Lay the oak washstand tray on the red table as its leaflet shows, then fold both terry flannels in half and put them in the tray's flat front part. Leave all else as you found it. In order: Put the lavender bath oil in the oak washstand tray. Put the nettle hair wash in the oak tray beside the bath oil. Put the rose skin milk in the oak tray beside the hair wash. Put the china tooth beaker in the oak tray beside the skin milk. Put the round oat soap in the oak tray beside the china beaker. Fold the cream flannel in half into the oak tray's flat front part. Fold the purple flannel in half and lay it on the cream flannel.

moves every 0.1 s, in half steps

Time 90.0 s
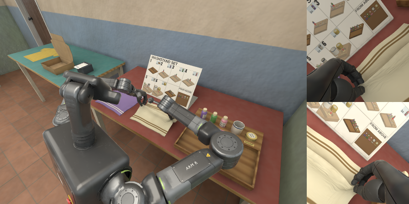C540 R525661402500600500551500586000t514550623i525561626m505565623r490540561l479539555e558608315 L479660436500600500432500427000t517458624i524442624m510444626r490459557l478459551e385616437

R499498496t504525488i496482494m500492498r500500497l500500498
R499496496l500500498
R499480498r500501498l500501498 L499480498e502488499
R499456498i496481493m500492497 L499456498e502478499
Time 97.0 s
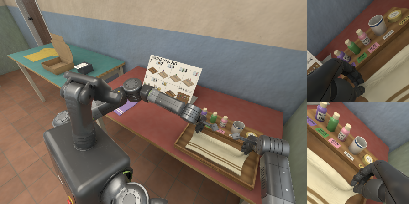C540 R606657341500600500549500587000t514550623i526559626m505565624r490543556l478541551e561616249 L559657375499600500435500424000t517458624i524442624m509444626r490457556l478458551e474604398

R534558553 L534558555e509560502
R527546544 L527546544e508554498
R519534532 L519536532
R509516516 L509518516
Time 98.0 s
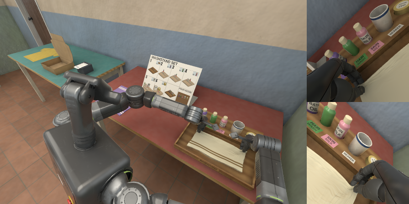C540 R612667350500600500549500587000t514551623i526559626m505565624r490543556l478541551e564619260 L565666384500600500435500424000t517457624i524442624m509444626r490457556l478458551e476615399

R496494501 L494498502
R494494502
hold
hold
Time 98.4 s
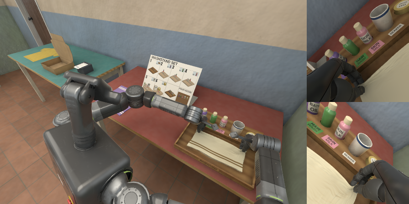C540 R612666350500600500549500587000t514551623i526559626m505565624r490543556l478541551e564619260 L565666384500600500435500424000t517457624i524442624m509444626r490457556l478458551e475615399

hold
Rt504522489i495485494l500500501 Lt501475488i498508497m496516492l500500501
Rt503506496i496493497m500496499r500500503l500500503 Lt500489494i499502499m497507495r500502504l500500503
Rt502486501i498504499m501500501r500498507l501498507 Lt498508499i500494501m497494498r500504506l501502507
R498498501t503481501i499509500m501502502r500498506l500498505 Lt498516500i500491501m497488499r500502508l501502505
Rt503475501i499510500m501503502 Lt498518501i500491502m498488500r500501506l500501503
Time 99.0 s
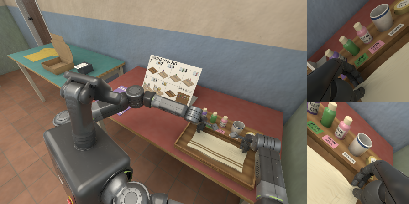C540 R612666350500600500549500587008t515541624i524562625m506565625r490541562l478540556e564619260 L564666384500600500435500424011t516464623i523437625m507439625r490460562l479460556e475615399

Rt501483500m500502501r500500502l500500502 Lt499512501i500495501r500499503l500500502
Rt499493500i500502500m500501500r500500502 Lt500504500i500499500m499498500r500500502
Ri500499500r500500502 Lt500499500l500500502
Ri500499500r500500502l501500501 Lt500499500m500501500
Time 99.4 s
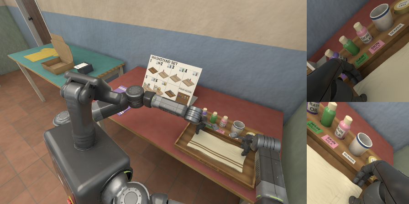C540 R612666350500600500549500587027t515526624i524567625m506567625r490541565l479539559e564619260 L564666384500600500435500424027t515474624i523433625m506432625r490460566l478460559e475615399

hold
Rr500499501 Ll501501501
Rr500499501l500500501
hold
R498494501t500498500i500502500m500502500 L496494501t500503500i500497500m500497500
R494476500500502500500t500492500i500508500m500508500 L494480502500502500500t500508500i500491500m500492500
R486456502500504500500t500492500i500508500m500509500 L491460505500504500500t500508500m500492500
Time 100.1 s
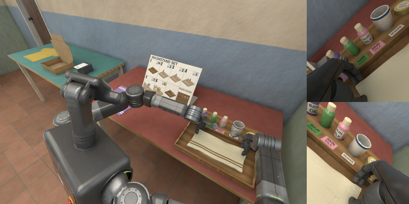C540 R612664350500600500550500587036t515521624i524572626m506572626r490540566l479539560e564619260 L564664384500600500434500425037t515479624i523427625m506427625r490460566l479461560e475615399

R461444509500506500500i500506500m500506500 L476448519500506500500
R432448517500508500500 L458446535500508500500
R410460521500516500500 L445458547500514500500
R399472524500524500500e500482500 L437472555500522500500e436484574
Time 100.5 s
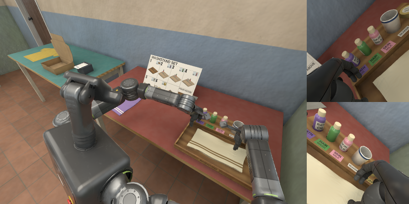C540 R598655354500600500557499582043t515518624i524576626m506576626r490540566l479539560e564616258 L556655391500600501428500430043t515482624i523424625m506424625r490460566l479461560e468610408

R393486526500528500500e502480514 L432486561498530501500
R390492529498530501500 L427490564498532501500
R387498528498532501500 L424496563498532501500
R387498528500534500500 L424500563500534500500
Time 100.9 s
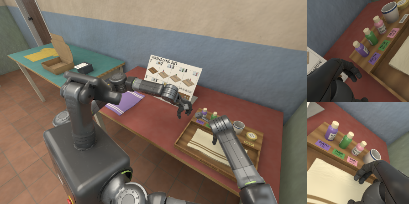C540 R576654359501600500574500568043t515518624i524576626m506576626r490540566l479539560e564612263 L541654404500600500414500448044t515482624i523424625m506424625r490460566l479461560e451610425

R391504527501530502500 L428504562500530500500
R399508526501522502500 L435506556500522500500e418512542
R414520520501516502500 L447518546500516500500e432516532
R435526514500512500500 L460528534500512500500e450518520
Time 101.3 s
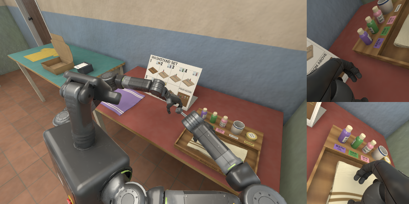C540 R557657364500600500583499556043t515518624i524576626m506576626r490540566l479539560e566611275 L529657415500600500408501462044t515482624i523424625m506424625r490460566l479461560e434613434

R463522508 L476522519
L490506507500502500500
hold
hold
